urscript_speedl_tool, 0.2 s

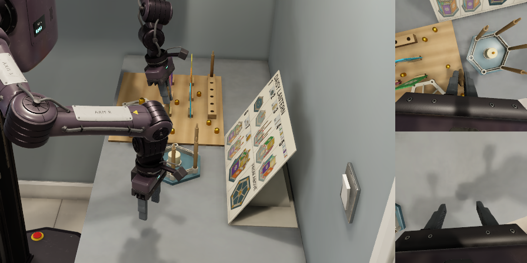R -81 1028 1148, -1 100 0, -37 0 -93, 64. L -53 952 1566, 25 97 -8, -32 1 -95, 11. Base. Camera 1123, 2 57 82, 100 -4 0

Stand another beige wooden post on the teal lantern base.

speedl(in_tool([0.001, 0.002, 0.001, 0.00, 0.00, 0.00]), a=5) # right
rq_move(108) # right
speedl(in_tool([-0.033, 0.210, 0.067, -0.09, 0.01, 0.31]), a=5) # left
rq_move(255) # left
set_base([0.000, 0.000, 0.00])
